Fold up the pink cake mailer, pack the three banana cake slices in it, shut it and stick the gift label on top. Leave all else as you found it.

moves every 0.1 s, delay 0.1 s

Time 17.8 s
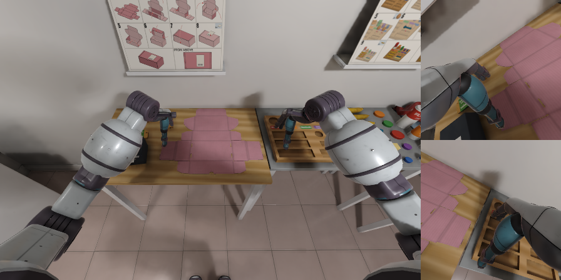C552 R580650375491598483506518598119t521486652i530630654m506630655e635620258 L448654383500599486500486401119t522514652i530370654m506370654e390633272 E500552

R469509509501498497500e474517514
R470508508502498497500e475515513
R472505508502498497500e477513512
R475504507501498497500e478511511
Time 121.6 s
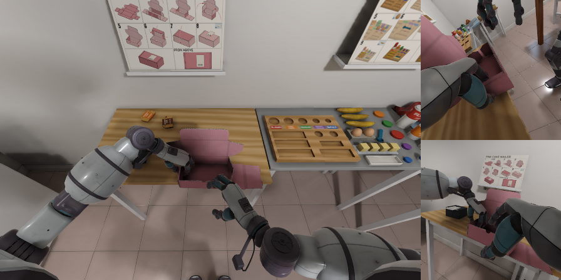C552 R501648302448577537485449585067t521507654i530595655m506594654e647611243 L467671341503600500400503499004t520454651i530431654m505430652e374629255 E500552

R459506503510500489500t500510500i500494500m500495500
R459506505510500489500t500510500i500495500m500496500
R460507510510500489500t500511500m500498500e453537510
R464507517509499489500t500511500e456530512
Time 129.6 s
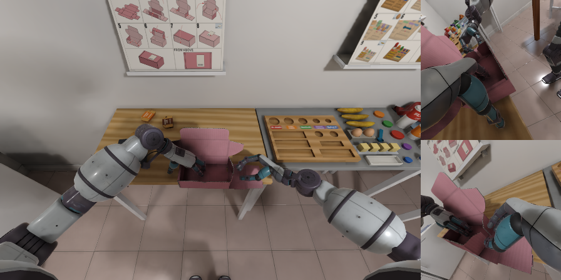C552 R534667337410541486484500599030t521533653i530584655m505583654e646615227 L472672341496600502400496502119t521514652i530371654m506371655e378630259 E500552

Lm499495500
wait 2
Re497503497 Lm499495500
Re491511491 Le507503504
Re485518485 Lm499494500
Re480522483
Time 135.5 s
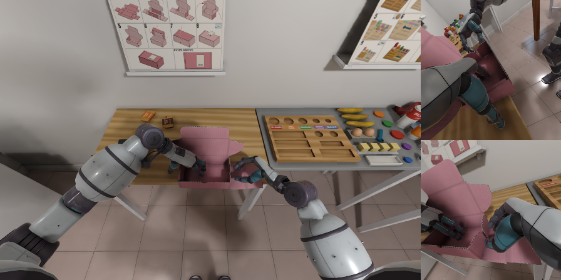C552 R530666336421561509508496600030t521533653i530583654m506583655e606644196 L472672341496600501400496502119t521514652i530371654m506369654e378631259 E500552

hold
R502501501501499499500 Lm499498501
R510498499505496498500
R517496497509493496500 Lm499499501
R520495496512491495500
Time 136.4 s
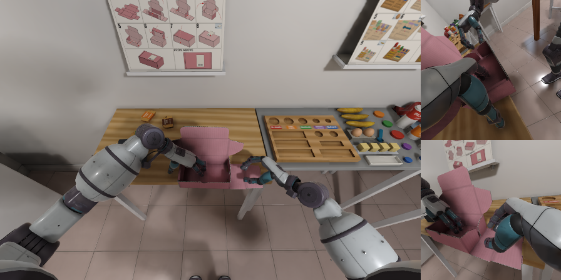C552 R538664334426566510490475596030t521533653i530583654m506583655e626631199 L472672341496600501400496502119t521514652i530371654m506369654e378631260 E500552

R515495496514489495500 L499509499
R515495495514489494500
R515496495514488494500
R515497495515488495500
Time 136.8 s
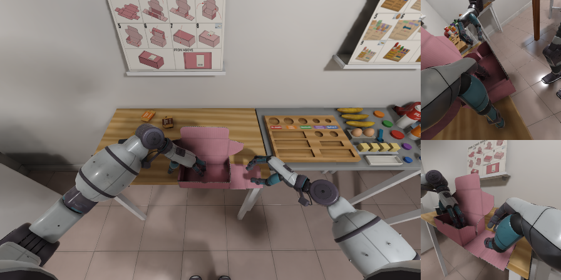C552 R544662332430570513473458587030t521533653i530583654m506583655e633625199 L472672341496600501400496502119t521514652i530371654m506369654e378631259 E500552

R515496495515488495500
R515497494514489494500
R515498494514489494500 Lm500500501
R515501493514488494500
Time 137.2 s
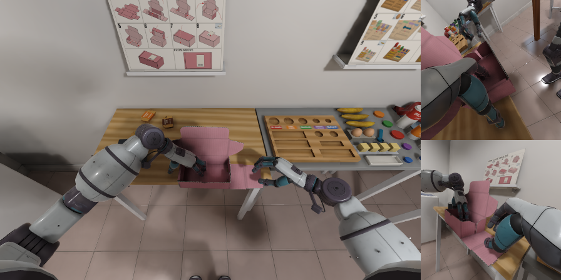C552 R551660329433572517457444570030t521533653i530583654m506583655e630628196 L472672341496600501400496502119t521514652i530371654m506369654e378631259 E500552

R514503493514488494500
R513508494514488494500
R511511494514488494500
R509515494513489494500
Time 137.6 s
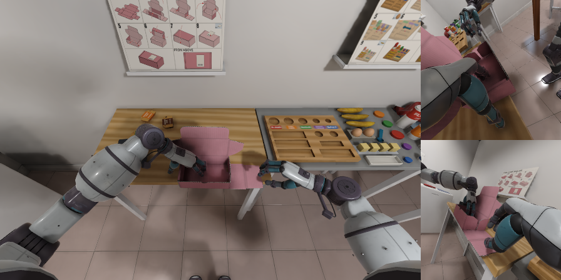C552 R557661326436574522442435549030t521533653i530583654m506583655e627630196 L472672341496600501400496502119t521514652i530371654m506369654e378631259 E500552

R506517495513489494500
R504522495512489494500
R504522496511490495500 Lm500501502
R502516497507494497500
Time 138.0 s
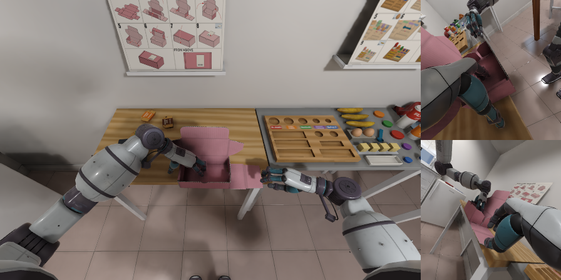C552 R560667324438574527431433526030t521533653i530583654m506583655e624633197 L472672341496600501400496501119t521514652i530371654m506369654e378631259 E500552

hold
R500501501
hold
R500503502
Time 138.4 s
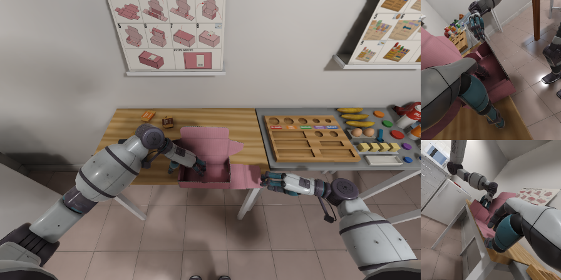C552 R560671323439574529428433518030t521533653i530583654m506583655e622634198 L472672341496600501400496502119t521514652i530371654m506369655e378631259 E500552

R496512505
R490521509e493508511
R478517508
R470504504
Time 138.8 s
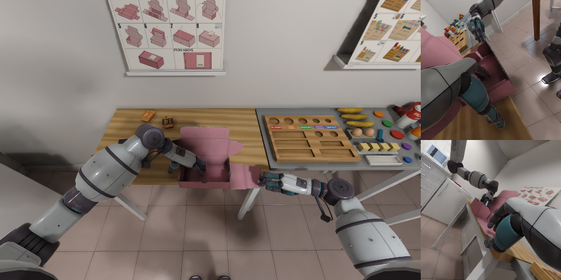C552 R559675325439574528428433518030t521533653i530583654m506583655e621636200 L472672341496600501400496502119t521514652i530371654m506370655e378631260 E500552

R476483502
R489468502500499500500
R493459507500495500500 Lm500501501
R487458513500491500500
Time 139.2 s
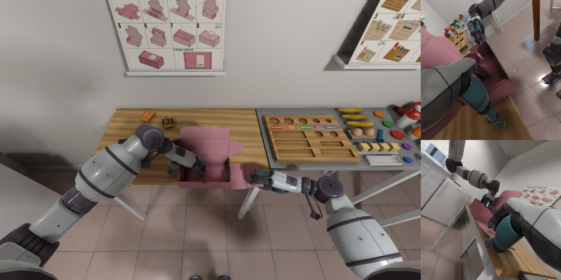C552 R550671326439574528428433518030t521532653i530583654m506583655e620636201 L473672341496600501400496502119t521514652i530371654m506369655e379631259 E500552

R479460517500489499500
R473464517500490499500t500501500e510497540
R468469515500492499500e505499538 Lm500500501
R464472513501494499500t500502500
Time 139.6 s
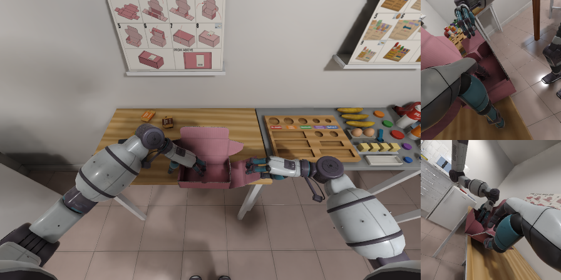C552 R542655331437575520425435508031t521531653i530583654m506583655e625635215 L472672341496600501400496502119t521514652i530371654m506370654e378631259 E500552

R461478511501496499500
R459483510500497499500
R459490508499498498500t500502500
R464496506
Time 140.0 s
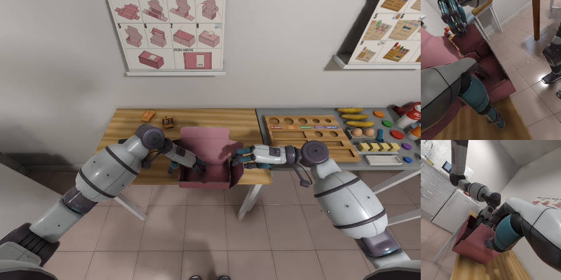C552 R527645335437576516423436503030t522532653i530583654m506583655e624636229 L472672341496600501400496502119t521514652i530371654m506370654e378631260 E500552

R478499503
R495500501
R521497500
R542495499 Lm500501501
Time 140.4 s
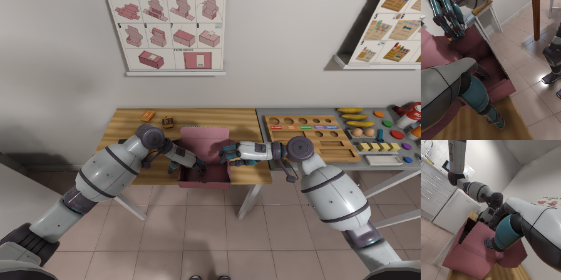C552 R517644336439577515422438503030t522533654i530583654m506583655e620638234 L473672341496600501400496502119t521514652i530371654m506369654e379631259 E500552

R554494499
R555497499
R555503500500500503500t499500500 Lm500501502
R555508500501500506500t500499500
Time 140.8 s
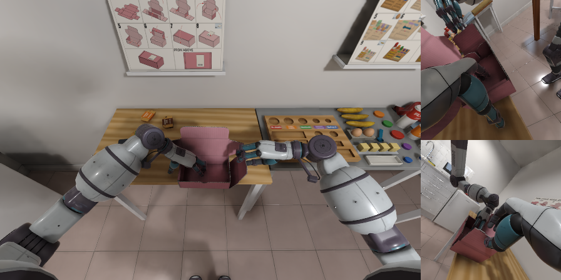C552 R536642336438577516422437503029t522533653i530583654m506583655e628632228 L472672341496600501400496502119t521514652i530371654m506370654e378631259 E500552

R555512500501499508500
R551513500501499508500
R534509501500499505500e503498497
Re504497500 Lm500502501
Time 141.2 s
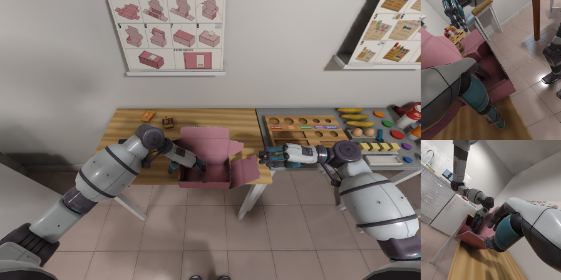C552 R557645336431570517429430501030t521532653i530583654m506583655e630631222 L472672341496600501400496501119t521514652i530371654m506369654e378631259 E500552

hold
R499501501
hold
hold
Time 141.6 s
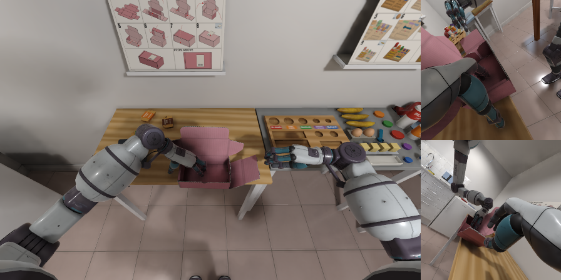C552 R561645335430569516430429501030t521532653i530583654m506583655e631631222 L473672341496600501400496502119t521514652i530371654m506369654e379631259 E500552

R508519500t500497500i500503500m500503500
R513535499t500494500i500507500m500507500
R506544498t500493500i500507500m500507500
R491538500500501498500
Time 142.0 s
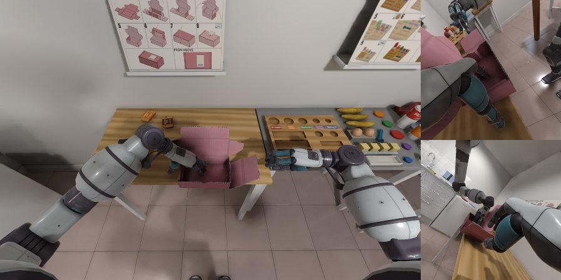C552 R563652335430569516430429501036t521530654i530586654m506586655e629632221 L473672341496600501400496502119t521514652i530371654m506370654e379631259 E500552

R473529501e487509501 Lm500501502
R462516502e487509503
R461498502
R466485501
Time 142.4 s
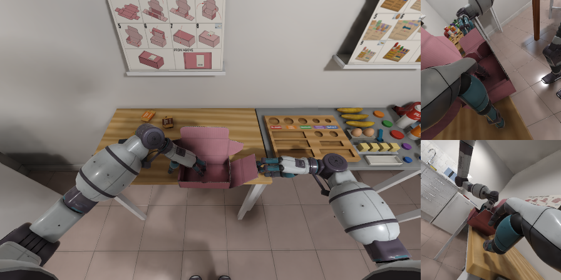C552 R555664336431570516429429501045t521525653i530591655m506591655e624636222 L472672341496600501400496502119t521514652i530371654m506369654e378631260 E500552

R470477501
R470478501
R469478502500500499500
R468479502 Lm501502502
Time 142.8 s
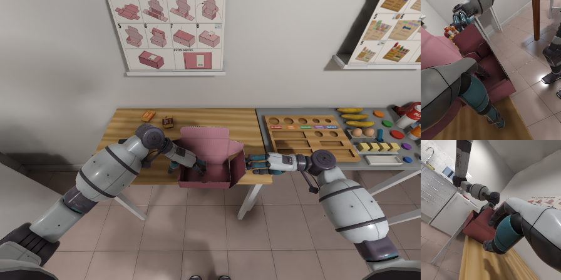C552 R541657336431571516429430502045t521525653i530591655m506591655e621638223 L472672341496600501400496502119t521514652i530371654m506370655e378631260 E500552

R470487502499500498500m499500500
R472497501499500497500
R473502501500501496500
R473503501500501495500e498501509
